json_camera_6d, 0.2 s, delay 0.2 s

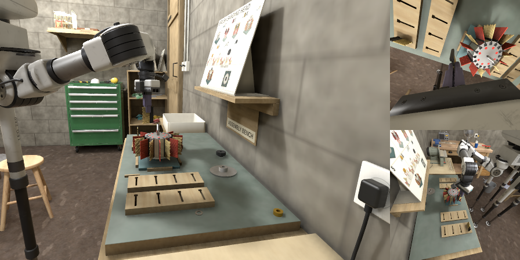R -198 -84 972, -2 98 17, 75 13 -65, 2. Base. Camera 377, 3 -97 -24
{"arm": {"position": [-0.198, -0.084, 0.972], "rotation": [0.663, -0.115, 0.740, 0.749, 0.133, -0.649], "gripper": 0.002}, "base": [0.000, 0.000, 0.000]}

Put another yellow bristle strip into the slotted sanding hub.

{"arm": {"position": [-0.199, -0.067, 0.907], "rotation": [0.991, 0.123, 0.052, 0.035, 0.138, -0.990], "gripper": 0.000}, "base": [0.000, 0.000, 0.000]}
